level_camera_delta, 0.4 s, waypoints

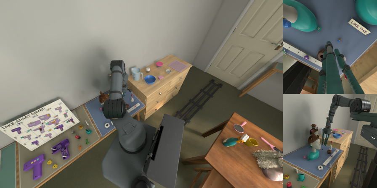R -219 881 629, -18 98 -10, -41 2 91, 31. Base. Camera 979, 0 79 61, 100 0 0

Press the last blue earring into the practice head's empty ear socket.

R505538525518486483500 B500500500
